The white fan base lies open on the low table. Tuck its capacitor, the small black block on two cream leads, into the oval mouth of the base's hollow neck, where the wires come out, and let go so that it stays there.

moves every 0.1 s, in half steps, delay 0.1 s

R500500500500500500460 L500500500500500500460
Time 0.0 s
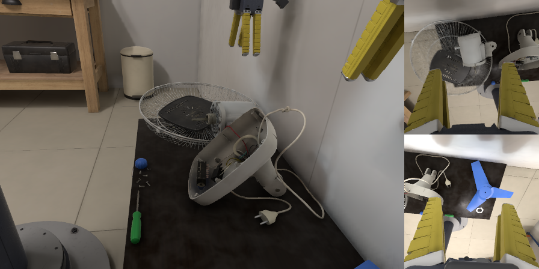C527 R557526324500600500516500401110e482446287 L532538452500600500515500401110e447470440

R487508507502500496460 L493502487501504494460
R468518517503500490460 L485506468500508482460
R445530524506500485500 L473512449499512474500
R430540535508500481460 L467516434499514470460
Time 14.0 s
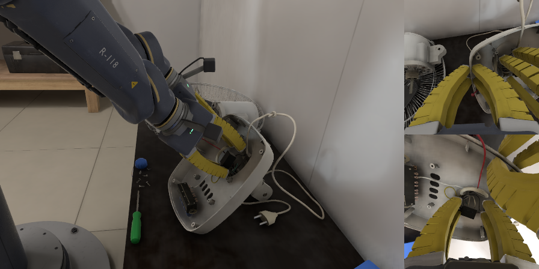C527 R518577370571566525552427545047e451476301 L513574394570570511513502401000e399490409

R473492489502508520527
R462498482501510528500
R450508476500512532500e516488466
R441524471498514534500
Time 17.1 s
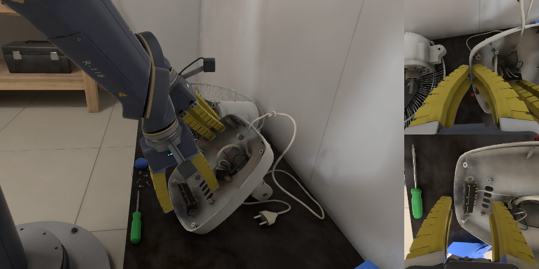C527 R500594362532594511589466531081e453474304 L513574394570570511513502401000e399490408

R519470510e525484493
R517474512
R517476514
R518478516
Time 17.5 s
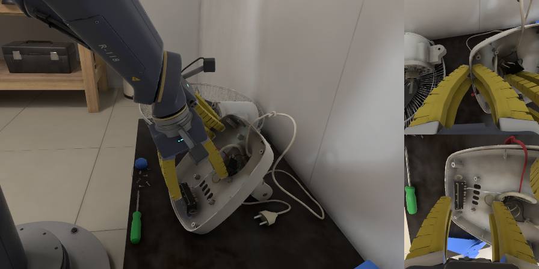C527 R504588365532594511589466531081e458471303 L513574394570570511513502401000e399490408

R519482514
R517488514
R515494514
R517500512
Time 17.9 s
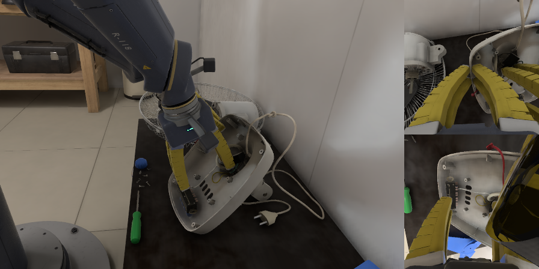C527 R507585367532594511589466531080e460470305 L513574394570570511514502401000e399490408

R517502506
hold
R504500500
hold
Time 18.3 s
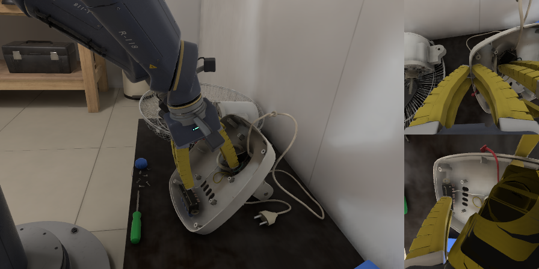C527 R509586368532594511589466531080e460470308 L513574394570570511514502401000e399490408

hold
hold
R504500500
R508502501
R510504503
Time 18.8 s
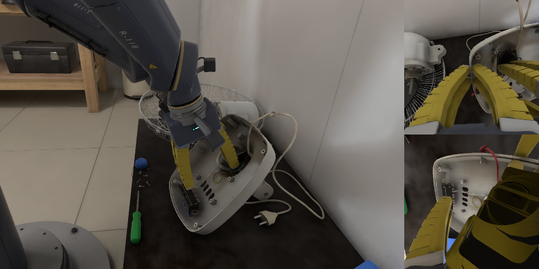C527 R509586368532594511589466531080e460470309 L513574394570570511514502401000e399490408

R512504503
R514504504
R512504503
R512504503
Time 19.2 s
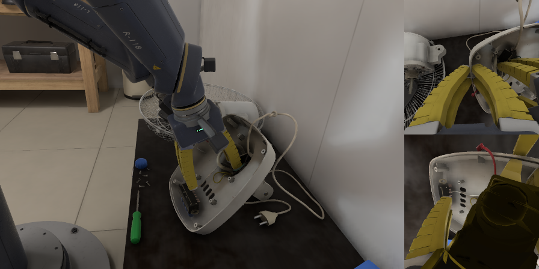C527 R511587369532594511589466531080e460469312 L513574394570570511514502401000e399490408

R514504504
R514504504
R514504504
R515506508
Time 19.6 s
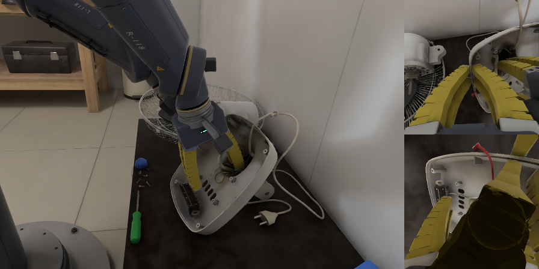C527 R513588369532594511589466530079e459469316 L514574394570570511514502401000e400490408

R502498500 L500500500500500500500
hold
R498498496
L498502502
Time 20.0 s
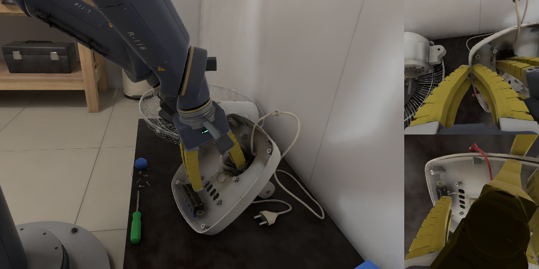C527 R513588369532594511589466531081e459469315 L514574394570570511515501401000e399490408

hold
hold
R490494499
R480486496
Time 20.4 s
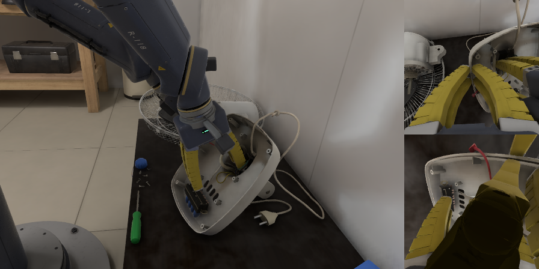C527 R513587370532594511589466531081e460469313 L514574394570570511515500401000e399490408

R475482491
R471480489
R467476486
R467474486
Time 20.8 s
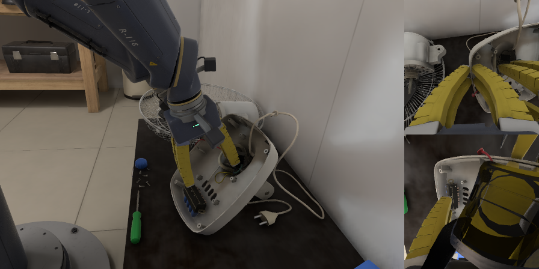C527 R507583368532594511589466531081e460470302 L513574394570570511515501401000e399490408

R469478487
R473482489
R483490494
hold
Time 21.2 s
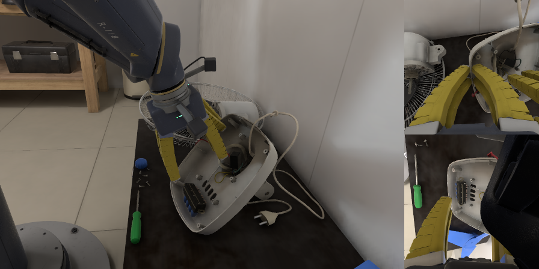C527 R501578365532594511589466531081e459470294 L513574394570570511515501401000e399490408

R500500500
hold
R504500500
R522502504500494500500
